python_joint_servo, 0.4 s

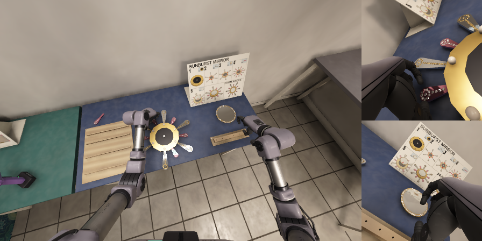R joints -6 33 121 33 -66 3, 470 -350 134, 13 4 -99, 96 25 13, 20, tips 16 22 108, 23 71 109, 5 43 74, -11 40 66, -27 38 60. L joints 19 -3 80 18 -69 -38, 572 194 8, 0 3 -100, -81 59 1, 20, tips 16 -22 109, 23 -71 110, 5 -43 74, -11 -40 65, -27 -38 59. Torso joints 634. Base. Head 0 66. Camera 220 0 786, 41 0 -91, 0 -100 0
right.servo_j([-0.099, 0.578, 2.112, 0.584, -1.146, 0.049])
right.gripper.move(0.020)
right.move_thumb(0.016, 0.022, 0.108)
right.move_index(0.023, 0.071, 0.109)
right.move_middle(0.005, 0.043, 0.074)
right.move_ring(-0.011, 0.040, 0.066)
right.move_little(-0.027, 0.038, 0.060)
left.servo_j([0.336, -0.046, 1.403, 0.312, -1.213, -0.660])
left.gripper.move(0.020)
left.move_thumb(0.016, -0.022, 0.109)
left.move_index(0.023, -0.071, 0.110)
left.move_middle(0.005, -0.043, 0.074)
left.move_ring(-0.011, -0.040, 0.065)
left.move_little(-0.027, -0.038, 0.059)
torso.move(0.634)
base.move(0.000, 0.000, 0.000)
head.move(0.001, 1.150)

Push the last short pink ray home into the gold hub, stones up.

right.move_thumb(0.016, 0.022, 0.109)
right.move_middle(0.005, 0.044, 0.073)
right.move_ring(-0.012, 0.041, 0.065)
left.servo_j([0.344, -0.051, 1.513, 0.296, -1.326, -0.622])
left.move_ring(-0.011, -0.040, 0.066)
